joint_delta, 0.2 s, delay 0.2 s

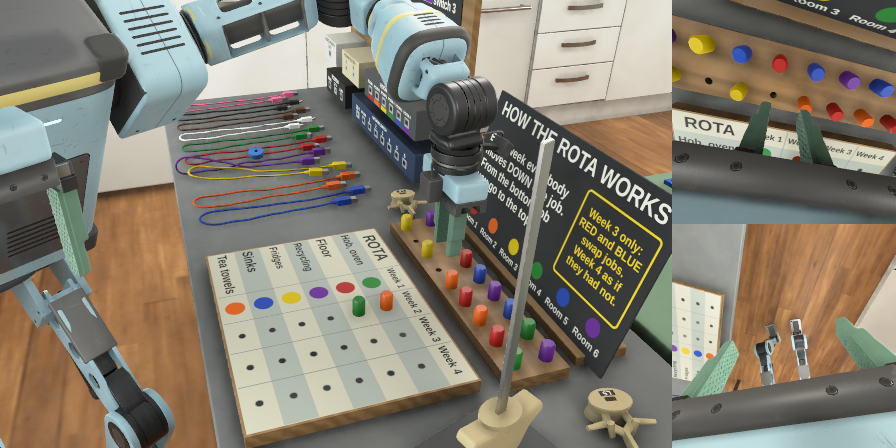R joints 152 27 -94 94 -64 97 -113, 492 -108 1043, 0 0 -100, 0 -100 0, 110. L joints -17 117 31 95 107 -68 80, 498 474 821, 0 -1 -100, 87 -49 0, 30. Torso joints 321. Base. Camera 917 -196 1307, -60 62 -51, 72 69 -1

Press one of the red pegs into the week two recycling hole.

L472494501419517500418500 B500500500
